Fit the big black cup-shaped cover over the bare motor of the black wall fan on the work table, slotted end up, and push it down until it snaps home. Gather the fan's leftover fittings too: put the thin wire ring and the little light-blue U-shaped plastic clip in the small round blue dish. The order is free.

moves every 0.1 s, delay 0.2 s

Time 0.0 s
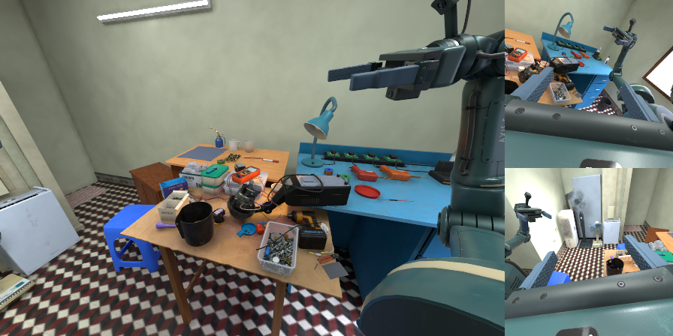C525 R537497331402513513511486598110e605562310 L444510282578508562562478425110e371563210

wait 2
R498499500500499501500
R495498501500498503500
R491498502501497504500
R488497503501495506500
R485495503501494508500e495508503
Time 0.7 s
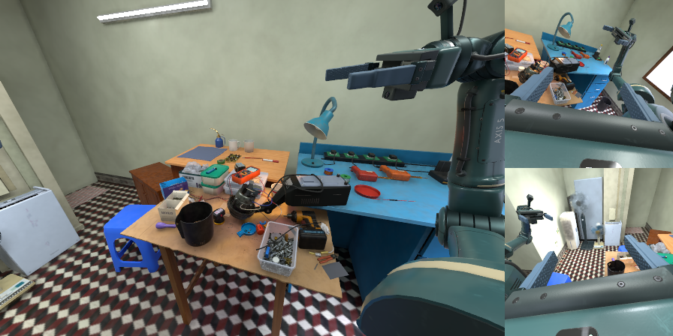C525 R535496331401508510508486599110e604563310 L444510282578508562562478425110e371563210

R483494505501494511500e494509503
R480493506500493512500e493510504
R479492507500493514500e490512506
R478491508499493516500e488513507
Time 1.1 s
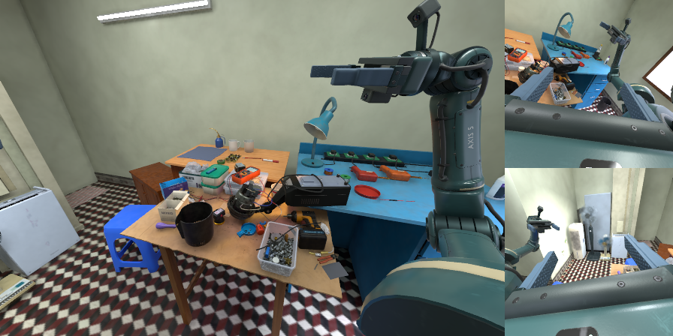C525 R527494334400492500501486599110e601567312 L444510282578508562562478425110e371563210

R477492510498494518500e486515507
R476492513497495519500e487514506
R475494517495497520500e485515506
R475496521492499520500e483517506
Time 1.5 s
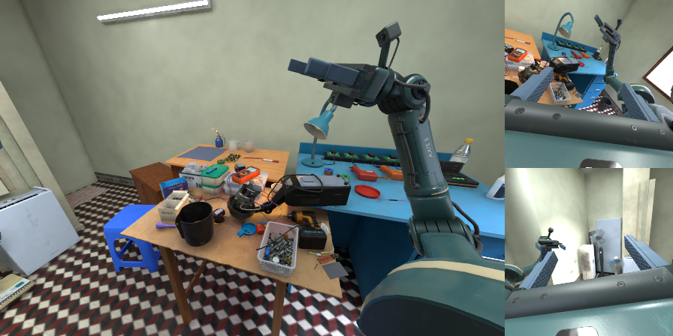C525 R518490338405470492496488599110e596572315 L444510282578508562562478425110e371563210

R474499524490501520500e481518506
R472504527488503519500e481517505
R470510530486505517500e480517504
R468518533483507515500e478518504
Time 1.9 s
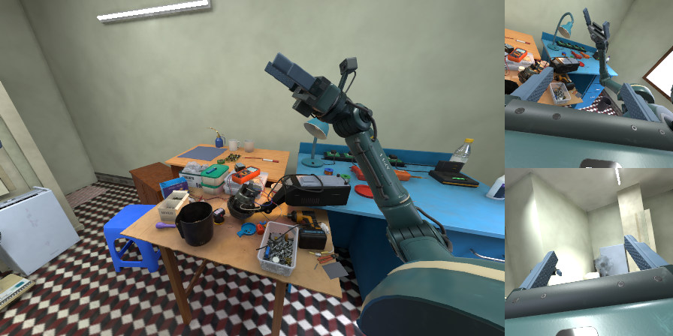C525 R506490348418443499499500600110e588579318 L444510282578509562562478425110e371563210

R465527534481509512500e477518503
R461536533479510507500
R457545529477511502500
R455554524477512498500e476516500
